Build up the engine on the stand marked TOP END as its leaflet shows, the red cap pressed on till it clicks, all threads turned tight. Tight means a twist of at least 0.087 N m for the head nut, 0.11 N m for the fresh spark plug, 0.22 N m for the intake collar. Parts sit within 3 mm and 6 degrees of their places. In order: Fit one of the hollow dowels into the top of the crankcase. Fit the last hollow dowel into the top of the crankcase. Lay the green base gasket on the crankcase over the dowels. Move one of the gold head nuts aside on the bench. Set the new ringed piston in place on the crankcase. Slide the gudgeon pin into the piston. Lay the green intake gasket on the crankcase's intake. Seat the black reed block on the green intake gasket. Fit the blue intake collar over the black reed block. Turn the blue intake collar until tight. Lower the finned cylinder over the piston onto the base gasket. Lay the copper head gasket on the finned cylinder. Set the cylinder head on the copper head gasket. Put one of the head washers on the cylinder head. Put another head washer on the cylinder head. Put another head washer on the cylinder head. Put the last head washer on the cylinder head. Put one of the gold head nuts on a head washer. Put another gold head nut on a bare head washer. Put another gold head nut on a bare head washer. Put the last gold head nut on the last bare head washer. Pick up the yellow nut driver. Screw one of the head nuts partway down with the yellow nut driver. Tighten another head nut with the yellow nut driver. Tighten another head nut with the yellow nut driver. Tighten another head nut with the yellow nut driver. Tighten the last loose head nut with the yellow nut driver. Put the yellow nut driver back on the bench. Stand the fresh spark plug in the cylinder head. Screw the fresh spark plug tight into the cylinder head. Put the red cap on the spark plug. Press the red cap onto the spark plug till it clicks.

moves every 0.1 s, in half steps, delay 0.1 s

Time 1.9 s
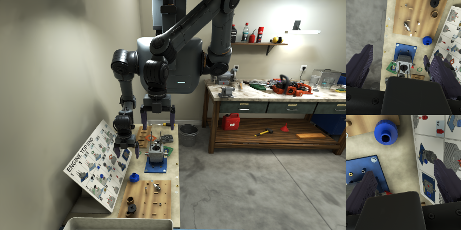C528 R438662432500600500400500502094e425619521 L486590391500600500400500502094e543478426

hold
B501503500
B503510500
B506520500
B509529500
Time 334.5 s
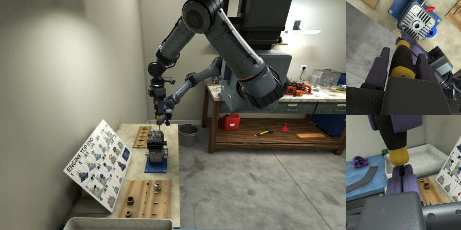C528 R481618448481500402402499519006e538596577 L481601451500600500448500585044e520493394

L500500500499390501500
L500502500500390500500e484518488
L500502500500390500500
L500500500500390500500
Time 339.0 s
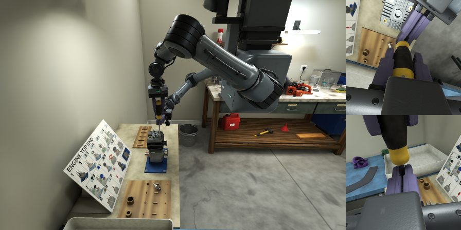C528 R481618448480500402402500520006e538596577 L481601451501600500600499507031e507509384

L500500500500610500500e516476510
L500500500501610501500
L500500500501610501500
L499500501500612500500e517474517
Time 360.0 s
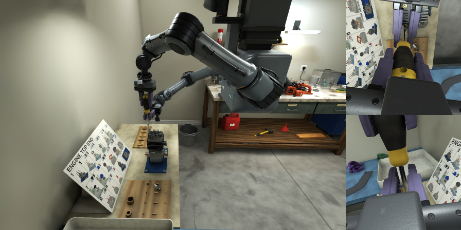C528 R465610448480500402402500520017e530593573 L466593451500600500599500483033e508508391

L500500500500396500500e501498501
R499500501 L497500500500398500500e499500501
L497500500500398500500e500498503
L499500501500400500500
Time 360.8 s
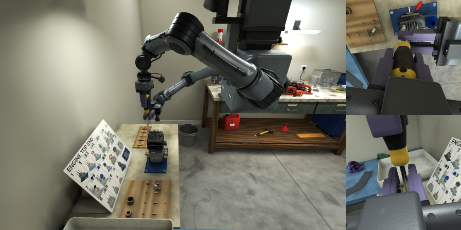C528 R465610449481500402402500519017e530593573 L465594451500600500532500595033e508508391

L500500500500482500500
hold
L500498500500500500500
hold
R500502500500500500503 L499500499
R503506500 L500506492506500500500
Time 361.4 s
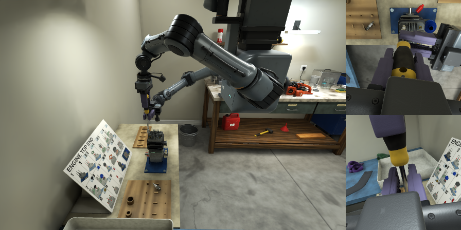C528 R465610449480500402402500520017e530593573 L465594451500600500520500598033e507509391

R504512498 L502512486510498498500
R506518497 L504516479511500497500
R507520496 L502520474514500497500
R507516496 L502518477514500497500
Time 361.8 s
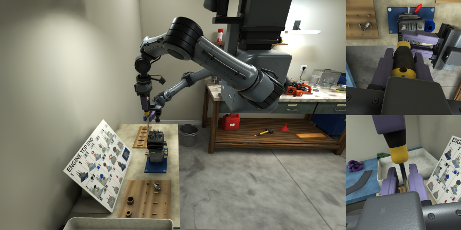C528 R466612448480500402402500520020e531594572 L466596448501600506519494598033e506511384

R506512497 L501512482510500498500
R503516503 L500510486508500497500
R503520503 L498508487508500497500
R501514501 L498506493e504502484
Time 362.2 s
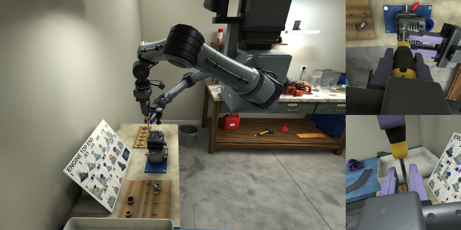C528 R467616448480500402402500520020e531595572 L466599444503599514519485597033e506515374

L500504500501508501500
L500502506502542507500
L502502510503578514500
L503502511503594517500e509476514
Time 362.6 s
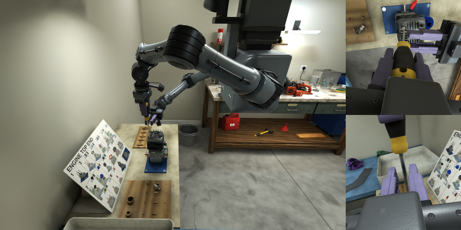C528 R467618448480500402402500520020e532596572 L466600444504599516532483593033e507515372

L503502511505598518500e512474514
Re496494502 L502500507506598517500e512478508
L502498504506598514500
L500498503506598514500
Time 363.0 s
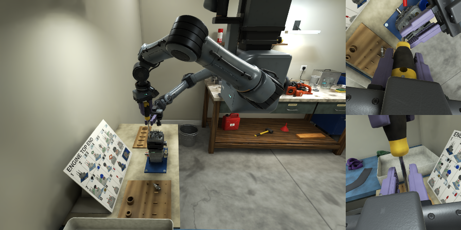C528 R467618448480500402402500520020e531596572 L466601445502599515588491547033e509510376

L500498503507598515500e514476508
L500498503506598517500
L500498503506598517500
L499500501506598517500e504494498
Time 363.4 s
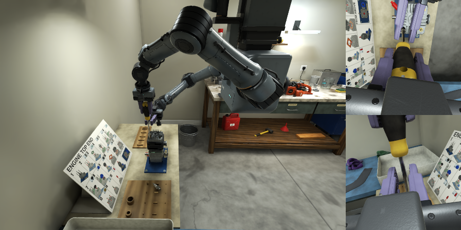C528 R467618448480500402402500520020e531595572 L466600445503599516597501475033e512505379

L497500503507596518500e500504492
L497498503507596518500e501502493
L497498503507598518500e501500493
L497498503509598520500e501500490
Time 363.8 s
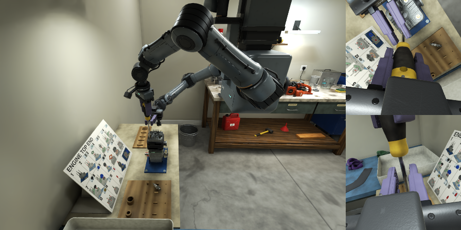C528 R467618448481500402402500519020e531596572 L467601445505599515554511416033e512504380

L496498504509598520500e498504487
L497498506507598518500
L499498507506598517500e499502499
L502498510502598516500
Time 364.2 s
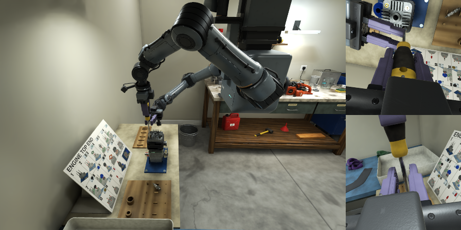C528 R467618448480500402402500520020e531595572 L466601445504599515481515403033e512503381

L502498513500598514500e500498514
L502498513499598513500e500496520
L502498513497598511500e501496523
L503500511496598510500e499496524
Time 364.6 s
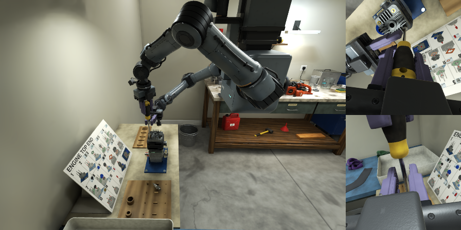C528 R467618448480500402402500520020e531595572 L467600447503599511419508442033e513502385

L502500510495600509500e502494527
L502500510495600509500e503494528
L500502508495600509500e506492528
L499502507494600506500e503496525
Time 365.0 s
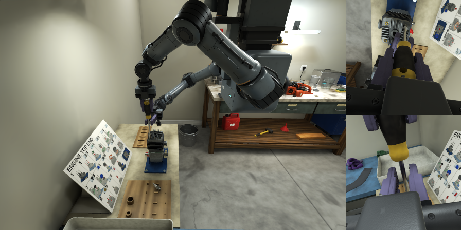C528 R467618448480500402402500520020e531595572 L467600450502600504401502513033e513500392

R499500501500500500487 L499500507494598506500
L499498504496598504500
R500500500 L499498501500600503500
L497498500501600501500
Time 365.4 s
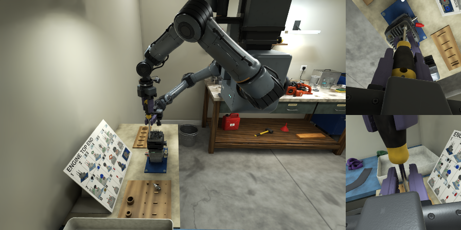C528 R467618448480500402402500520020e531595572 L468601451501600499436501577032e515498398

L499498501501592501500
L499498501500556503500
L499498501500520503500
hold
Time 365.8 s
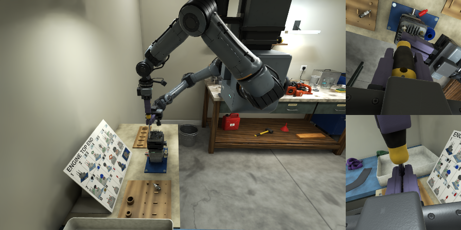C528 R467618448480500402402500520007e531595572 L468601451500600499493501600032e519495402

L497498500501500501500
hold
hold
L499500501501500501512
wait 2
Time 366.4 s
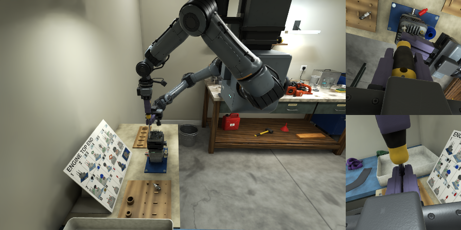C528 R467618448480500402402500520007e531595572 L467601451501600499495501600032e519495402

hold
hold
L501500499
L501500499500488500500
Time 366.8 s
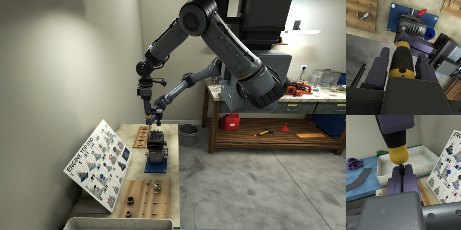C528 R467618448480500402402500520007e531595572 L467601451500600500495500600044e519495402

L500500500500464500500
L500500500500436500500
L500500500501410501500
L500502500500396500500
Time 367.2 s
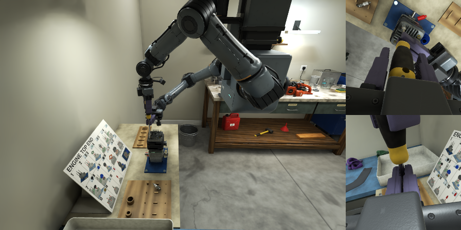C528 R467618448480500402402500520007e531595572 L467600451500600500460500592044e517496400

L500500500500392500500
L500500500500390500500
L500500500500390500500
L500500500500390500500
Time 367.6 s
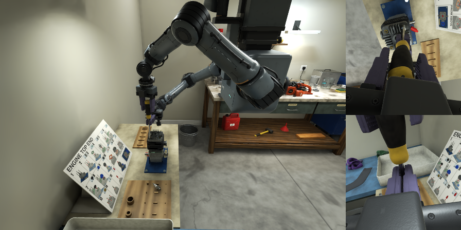C528 R467618448480500402402500520007e531595572 L467601451500600500406500533044e513501395

L500500500500390500500
L500500500500390500500
L501500501500390500500
L500502500500390500500e487522490
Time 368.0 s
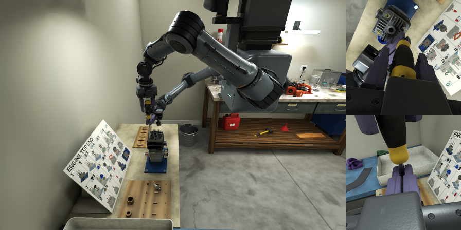C528 R467618448480500402402500520007e531595572 L467600451500600500412500452044e508507391

L500502500500390500500
L500500500500390500500
L500500500500388500500e496508499
L500500500500388500500
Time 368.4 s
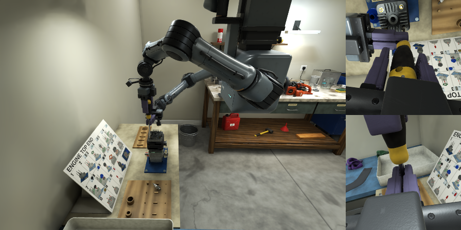C528 R467618448480500402402500520007e531595572 L467601451500600500477500403044e505512389

L501500501500390500500e500498503
L500500500500390500500e503492506
L500500500500390500500e502494504
L500500500500390500500e499502501
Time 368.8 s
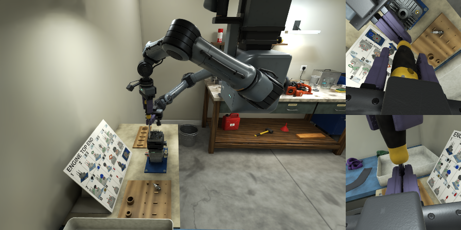C528 R467618448480500402402500520007e531595572 L467601451500600500557500418044e505512389

L500500500500390500500e499502501
L500500500500388500500e503496503
L500500500500390500500e500500500
L500500500500390500500e500500500
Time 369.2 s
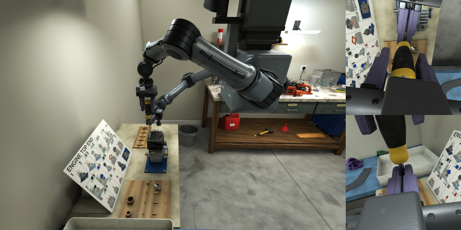C528 R467618448480500402402500520007e531595572 L467601451500600500599500487044e505512389

L500500500500390500500e499504499
L500500500500390500500e500500500
L500500500500388500500e499504499
L500500500500388500500e500500500
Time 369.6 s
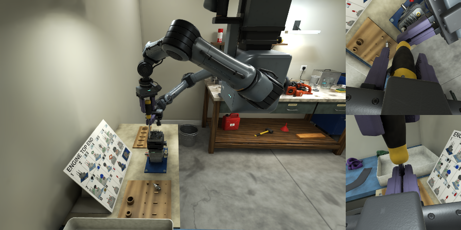C528 R467618448480500402402500520007e531595572 L467601451500600500576500565044e505512389

L501500499500390500500e498504496
L501500499500402500500
L500500500500424500500
L499500501500452500495e488524492
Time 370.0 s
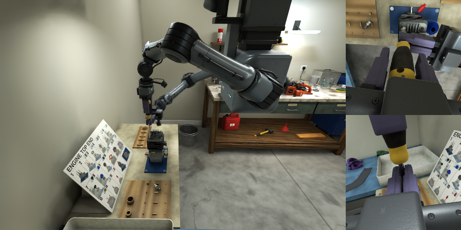C528 R467618448480500402402500520007e531595572 L467601451500600500509500600044e504514389

L500500500500480500500
L500500500500496500495
hold
hold
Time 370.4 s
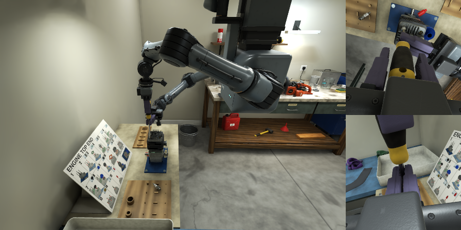C528 R467618448480500402402500520007e531595572 L467601451500600500494500600040e503517388

L500500500500500500495
hold
L500500500500500500495
hold
